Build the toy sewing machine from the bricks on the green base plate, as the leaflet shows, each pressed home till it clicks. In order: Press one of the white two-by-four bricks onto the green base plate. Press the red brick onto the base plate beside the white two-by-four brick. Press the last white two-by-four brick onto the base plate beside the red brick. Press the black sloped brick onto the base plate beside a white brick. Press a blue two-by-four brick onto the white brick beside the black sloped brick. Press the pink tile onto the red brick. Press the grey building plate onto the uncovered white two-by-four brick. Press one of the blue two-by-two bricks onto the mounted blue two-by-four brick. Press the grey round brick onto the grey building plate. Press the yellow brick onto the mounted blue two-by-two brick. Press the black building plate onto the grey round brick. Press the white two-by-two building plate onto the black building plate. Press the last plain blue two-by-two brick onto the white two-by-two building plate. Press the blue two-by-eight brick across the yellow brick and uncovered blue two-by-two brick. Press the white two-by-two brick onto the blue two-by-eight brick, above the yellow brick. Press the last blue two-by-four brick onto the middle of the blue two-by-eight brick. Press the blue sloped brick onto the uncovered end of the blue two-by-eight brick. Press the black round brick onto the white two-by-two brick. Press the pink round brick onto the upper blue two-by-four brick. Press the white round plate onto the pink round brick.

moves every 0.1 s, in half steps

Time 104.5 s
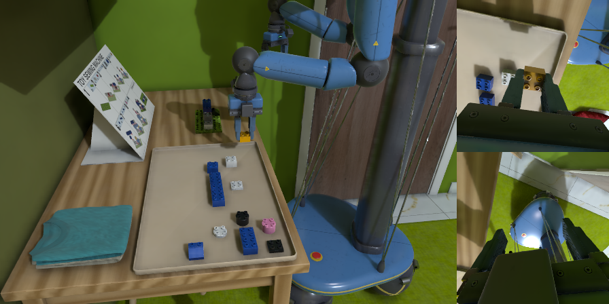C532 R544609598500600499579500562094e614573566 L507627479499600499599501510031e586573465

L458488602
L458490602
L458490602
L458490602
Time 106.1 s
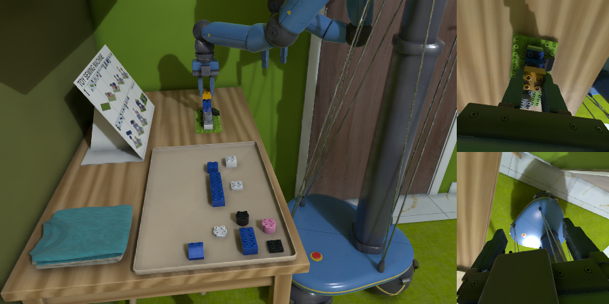C532 R544609598500600499579500562094e614573566 L476624554500600499600500508031e536555503

hold
hold
hold
L500506500
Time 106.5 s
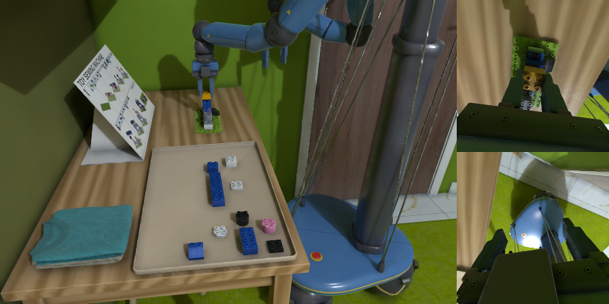C532 R544609598500600499579500562094e614573566 L476624554500600500600500507031e536555503

L500512500
L500512500
L500508500
L500508500
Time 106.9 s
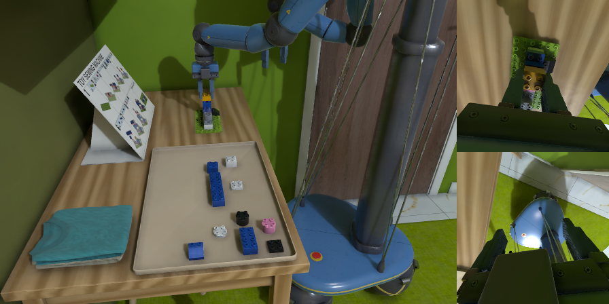C532 R544609598500600499579500562094e614573566 L476626554500600500600500507031e535555503

L500508500
L500510500
L500514500
L500518500
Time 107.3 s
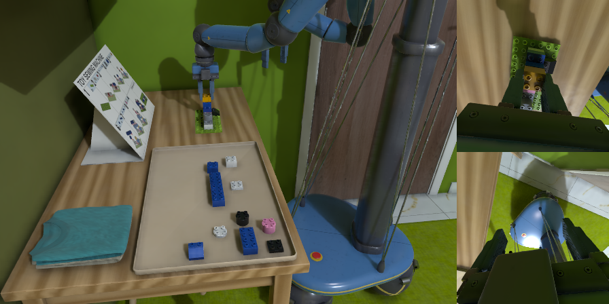C532 R544609598500600499579500562094e614573566 L476627554499600500600501507031e535555503

L500520500
L500518500
hold
hold
L500510500
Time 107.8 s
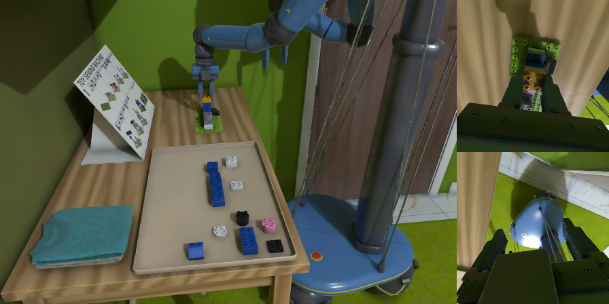C532 R545609598500600499579500562094e614573566 L476628554499600500600501508031e535554503

L500504500500500500511
hold
hold
hold
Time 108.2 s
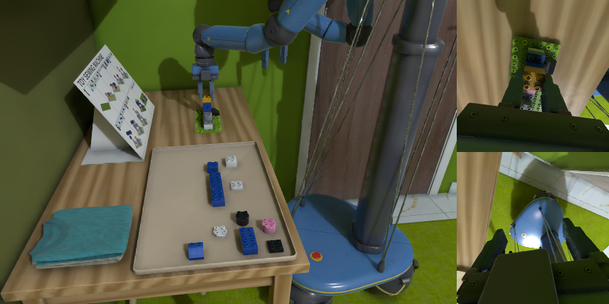C532 R544609598500600499579500562094e614573566 L476628554500600499600500508034e535555503

hold
hold
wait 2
L501484498
L501466492
